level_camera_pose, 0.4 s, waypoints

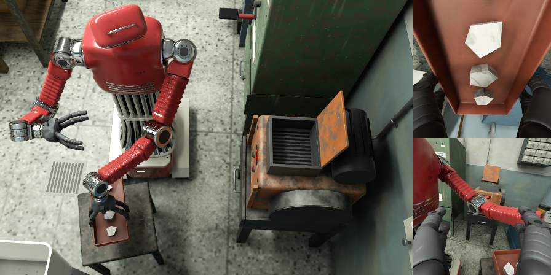R -471 1404 710, 100 7 5, 6 -17 -98, 126, tips 18 -74 147, 18 74 147, -18 74 147, -18 -74 147. L -386 1659 427, 6 95 -30, 98 0 19, 126, tips 18 78 142, 18 -75 144, -18 -74 145, -18 77 144. Camera 2332, 1 90 44, 100 -1 0
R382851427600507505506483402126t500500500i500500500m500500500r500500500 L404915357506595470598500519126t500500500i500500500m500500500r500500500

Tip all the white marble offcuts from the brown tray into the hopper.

R382851428 L419896363505595471598500518122t500480507i500532507m500545506r500457508
